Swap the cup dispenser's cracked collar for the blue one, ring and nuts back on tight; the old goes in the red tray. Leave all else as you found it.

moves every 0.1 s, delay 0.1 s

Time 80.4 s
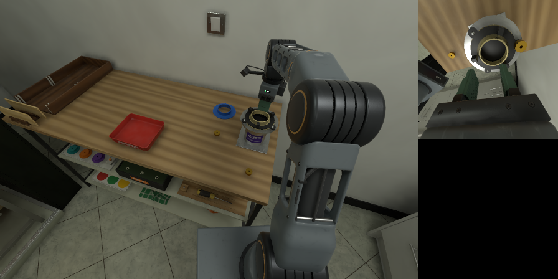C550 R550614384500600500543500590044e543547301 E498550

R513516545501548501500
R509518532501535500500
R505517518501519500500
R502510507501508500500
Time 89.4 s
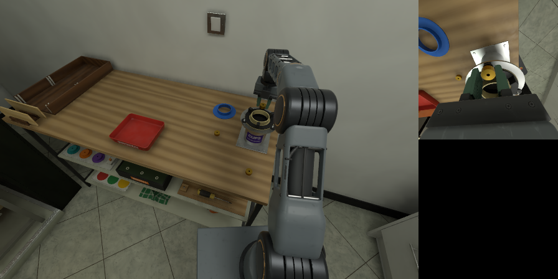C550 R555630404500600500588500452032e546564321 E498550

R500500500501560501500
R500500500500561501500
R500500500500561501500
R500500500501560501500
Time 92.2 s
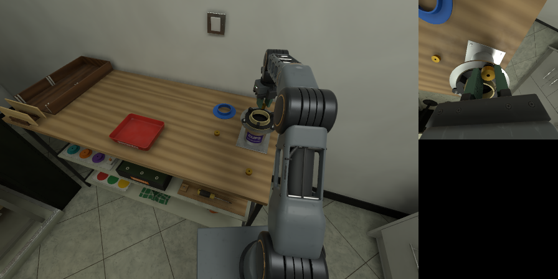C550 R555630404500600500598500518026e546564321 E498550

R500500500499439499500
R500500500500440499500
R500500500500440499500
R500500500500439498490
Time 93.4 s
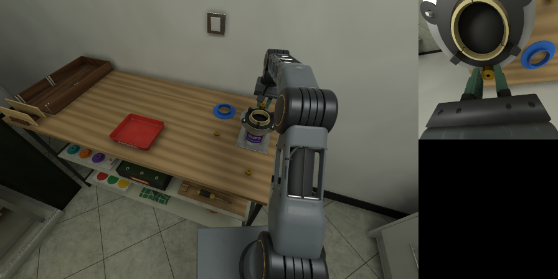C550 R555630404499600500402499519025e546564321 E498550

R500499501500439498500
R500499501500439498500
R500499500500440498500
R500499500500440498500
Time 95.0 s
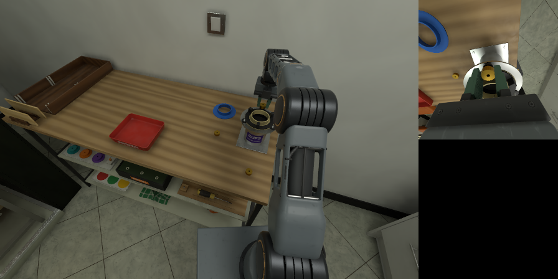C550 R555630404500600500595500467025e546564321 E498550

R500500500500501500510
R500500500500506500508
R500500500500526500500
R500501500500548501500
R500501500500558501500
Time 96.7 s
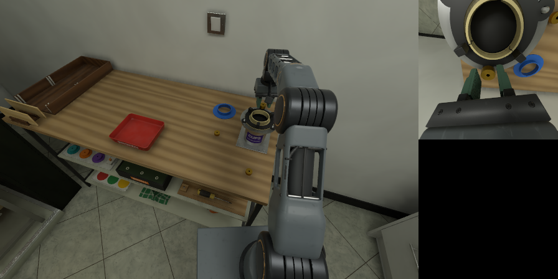C550 R555630404500600500401500514033e546564321 E498550

R500500500501560501500
R500500500500560501500
R500500500500560501500
R500500500501560501500
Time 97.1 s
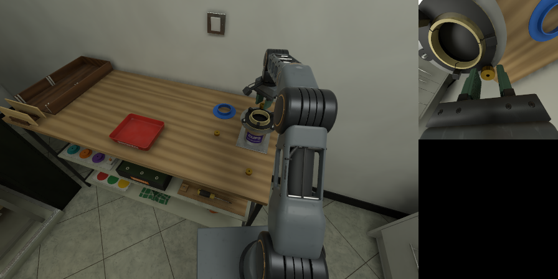C550 R555630404500600500449500586033e546564321 E498550

R500500499501561501500
R500500500501561501500
R500500500501560501500
R500500500501560502500
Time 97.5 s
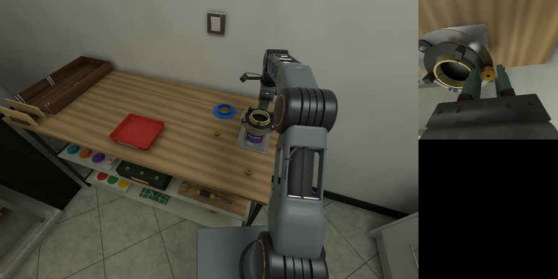C550 R555630404501600500525500597033e546564321 E498550

R500500500500560502500
R501500500500560501500
R500500500500556501484
R500499500501535501500
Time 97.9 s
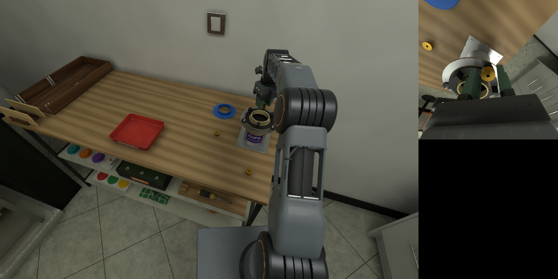C550 R555630404500600500595500532033e546564321 E498550

R500500500500508500500
R500500500500476499500
R500500500500452499500
R500500500500441499500
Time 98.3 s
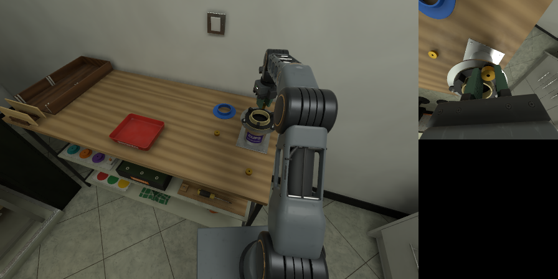C550 R555630404500600500593500536026e546564321 E498550

R500500500499439498500
R500500500500439498500
R500500500500440498500
R500500500500440499500
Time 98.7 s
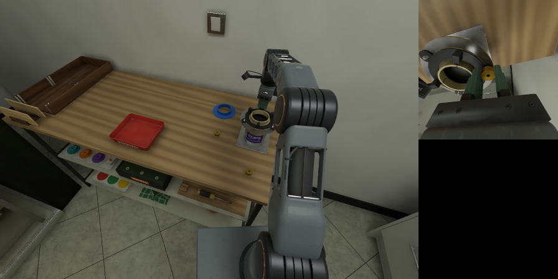C550 R555630404500600500530500595025e546564321 E498550

R500500500500440499500
R500500500500440499500
R500500500500439498500
R500500500500439498500
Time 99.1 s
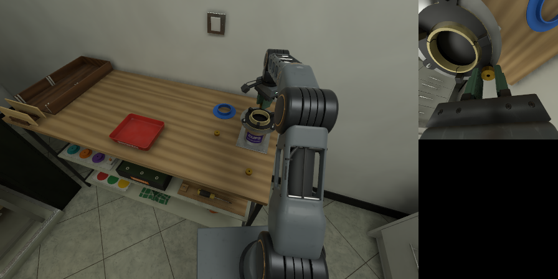C550 R555630404500600500445499583025e546563321 E498550

R500500501499440498500
R500500501499440498500
R500500501499439498500
R500500501500439498500
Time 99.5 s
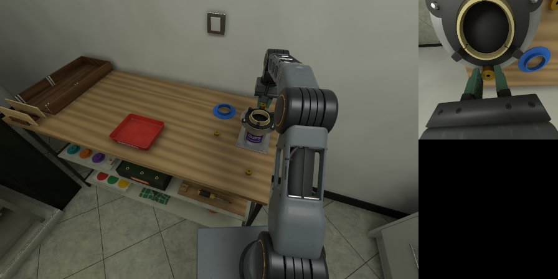C550 R555630404499600500400499508025e546564321 E498550

R500500501500440498500
R500500501500440498500
R500500500500439498500
R500500500500439498500
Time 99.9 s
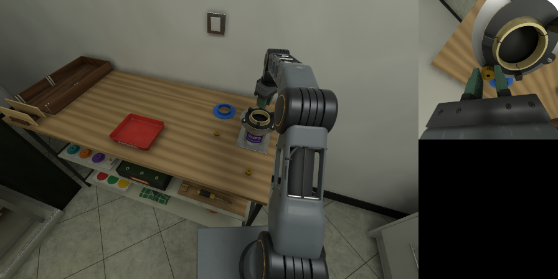C550 R555630404499600500423499436025e546564321 E498550

R500500500500440498500
R500500500500440499500
R500500500500439499500
R500500500500439499500
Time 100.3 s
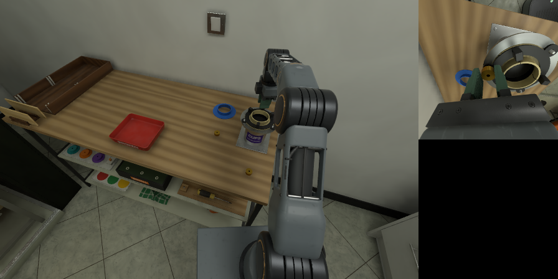C550 R555630404500600500503500400025e546564321 E498550

R500500500500440498500
R500500500500440498500
R500500500499444499500
R500500500499464499500
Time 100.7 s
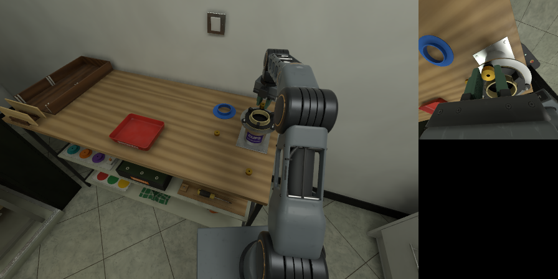C550 R555630404500600500580500440025e546563321 E498550

hold
hold
hold
R500500500500501500510
R500501500500506500508
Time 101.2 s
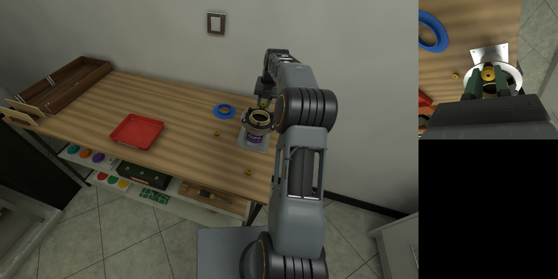C550 R555629404500600500595500468025e546564321 E498550

R500501500500526500500
R500501500500548501500
R500500500500558501500
R500500500500560501500
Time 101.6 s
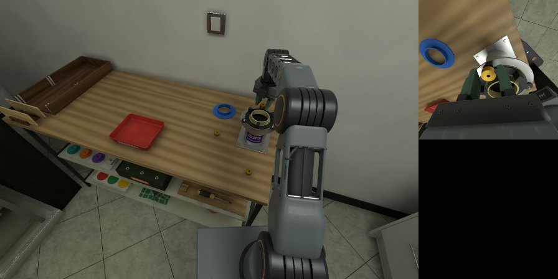C550 R555630404500600500569500427033e546564321 E498550

R500500500500560501500
R500500500501560501500
R500499500501560501500
R500499500500560501500
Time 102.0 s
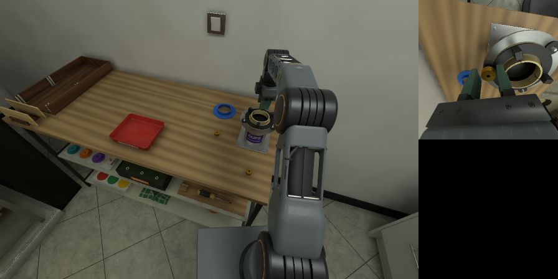C550 R555630404500600500487500401033e546564321 E498550

R500500500500560501500
R500501500500561501500
R500500500501561501500
R500500500501560501500
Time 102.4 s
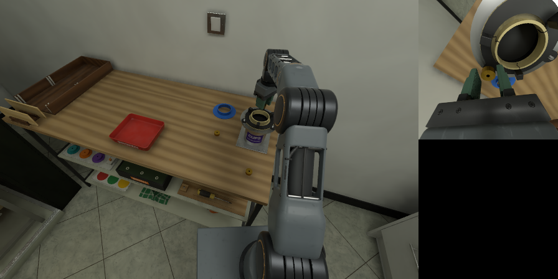C550 R555630404500600500414500449033e546564321 E498550

R500500500500560502500
R500500500500560502500
R500500500500560501500
R500500500501560501500
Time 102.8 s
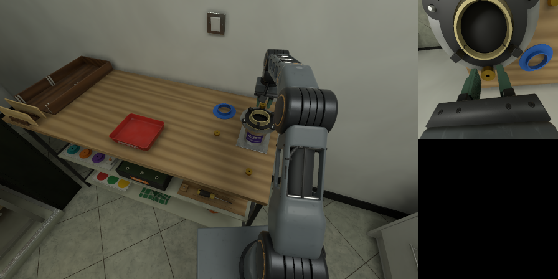C550 R555630404500600500406500535033e546564321 E498550

R500500500501560501500
R500500500500560501500
R500500500500560501500
R500500500501560501500
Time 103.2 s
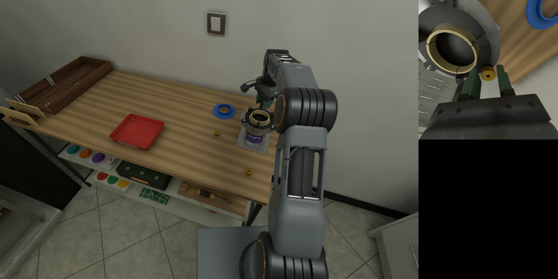C550 R555630404500600500468500595033e546564321 E498550

R500499500501560501500
R500499500501560501500
R500500500500560501500
R500500500500561502500
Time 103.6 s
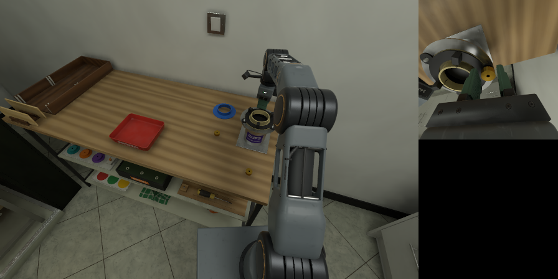C550 R555630404501600500544500590033e546564321 E498550

R500500500501561501500
R501500500501556501484
R500500500500534501500
R500500500500507500500
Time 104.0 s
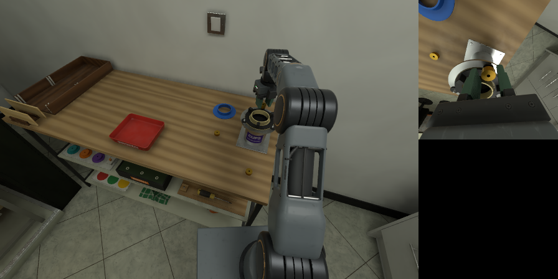C550 R555630404500600500599500517033e546564321 E498550

R500500500500476499500
R500500500500452499500
R500500500500442499500
R500500500500440499500
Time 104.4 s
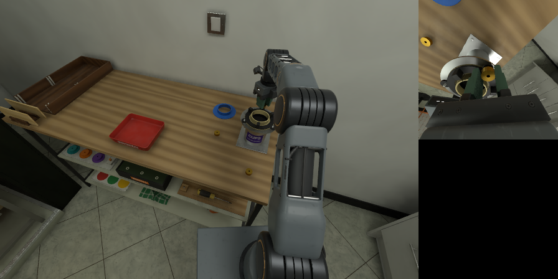C550 R555630404500600500582500557025e546564321 E498550

R500500500500440498500
R500500500500440498500
R500500500500439498500
R500500500500439499500
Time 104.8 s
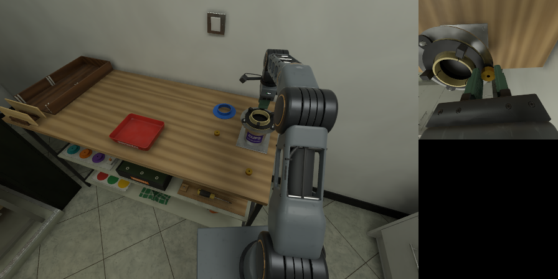C550 R555630404500600500507500600025e546564321 E498550

R500500500499440499500
R500500500499440498500
R500500501500440498500
R500499501500440498500
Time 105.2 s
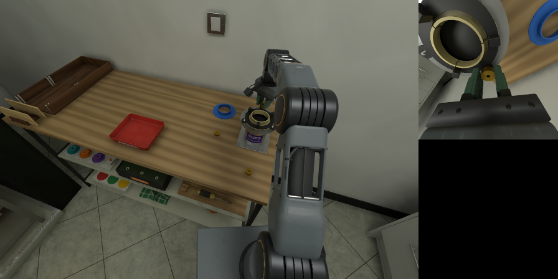C550 R555630404500600500427500568025e546563321 E498550

R500499501499440498500
R500499501499439498500
R500500501500439498500
R500500501500440498500
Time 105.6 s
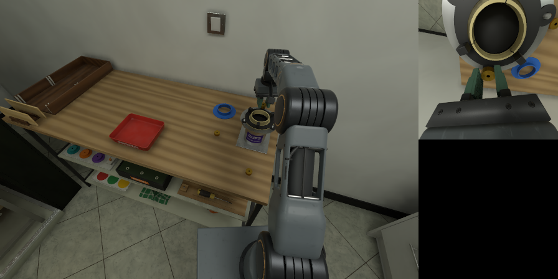C550 R555630404499600500401499485025e546564321 E498550

R500500501500440498500
R500499501500440498500
R500499501500440499500
R499498501500440499500
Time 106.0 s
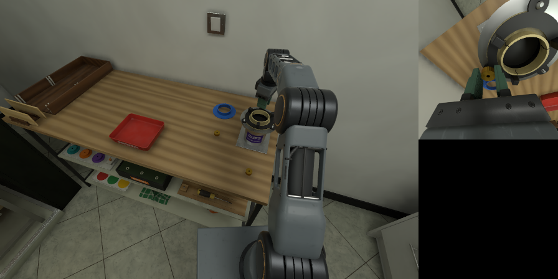C550 R555630404500600499449499414025e546564321 E498550

R499498500500440499500
R499497500500439498500
R500497500500439499500
R500498500500440499500
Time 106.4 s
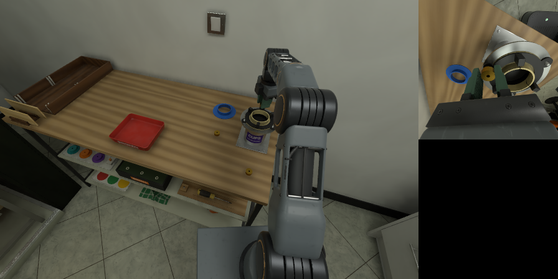C550 R555629404500600500536499407025e546564321 E498550

R501499500500440499500
R500499500500444499500
R500499500500465499500
R500500500500487500500
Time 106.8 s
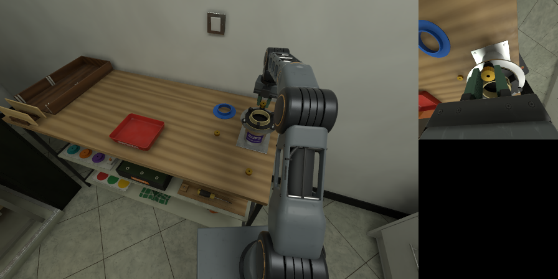C550 R555628404500600500590500457025e546563321 E498550

hold
hold
R500491500
R498481500
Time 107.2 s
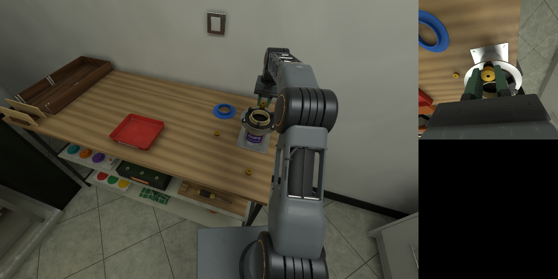C550 R555628404500600500595500468025e546563321 E498550

R489471500500498500500
R477469499500496500500
R463476500500493500500
R453489500500491500500
